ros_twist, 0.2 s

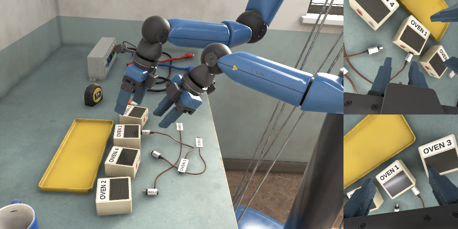R 530 79 962, 30 7 -95, -24 -96 -15, 94. L 428 116 951, 56 -1 -83, 50 -79 35, 33. Camera 333 808 1368, 9 -86 -50, -99 -13 6

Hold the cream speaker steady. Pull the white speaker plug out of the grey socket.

right_twist: {linear: {x: -0.009, y: 0.103, z: -0.102}, angular: {x: -0.43, y: -0.18, z: 1.32}}
right_gripper: {position: 0.094}
left_twist: {linear: {x: 0.008, y: -0.127, z: -0.078}, angular: {x: 0.60, y: -0.30, z: -0.81}}
left_gripper: {position: 0.033}
